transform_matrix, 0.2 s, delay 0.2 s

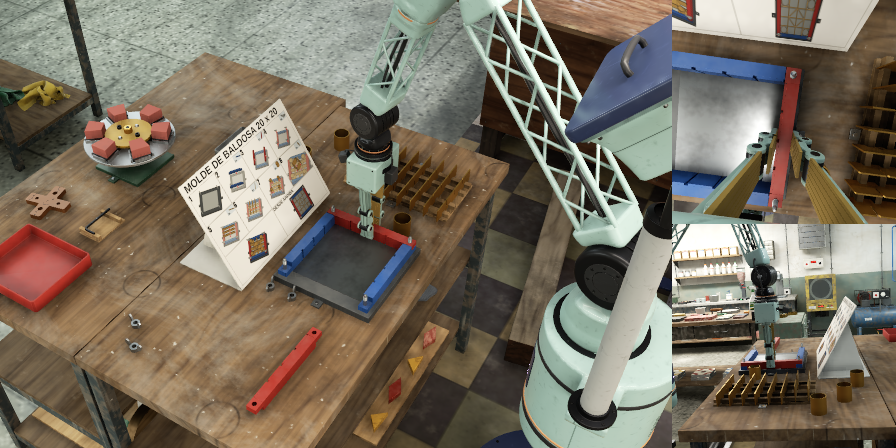R 641 -106 51, 0 0 -100, 1 -100 0, 24. Base. Camera -55 1171 1403, 39 -62 -68, -85 -53 0
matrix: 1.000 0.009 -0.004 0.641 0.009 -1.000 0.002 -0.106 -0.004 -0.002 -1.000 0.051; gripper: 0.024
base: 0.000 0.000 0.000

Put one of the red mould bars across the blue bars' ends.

gripper: 0.041
